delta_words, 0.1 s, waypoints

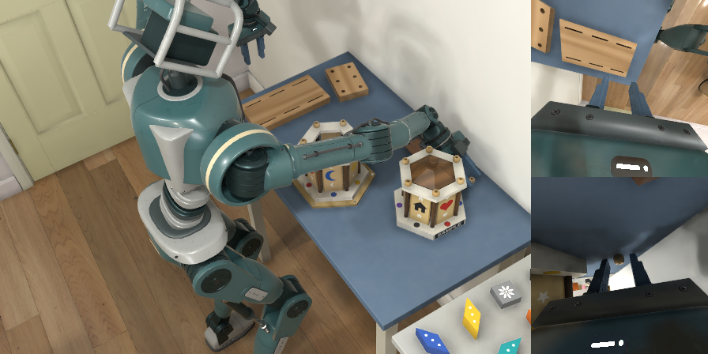R 391 1396 1185, 58 68 -45, 62 0 79, 36. L -172 1170 1504, -1 100 1, -85 0 -52, 36. Base. Camera 1413, -9 74 66, 99 12 0

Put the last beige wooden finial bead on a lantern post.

R up 1 away 1 close 28 L right 0 cw 1 B500500500
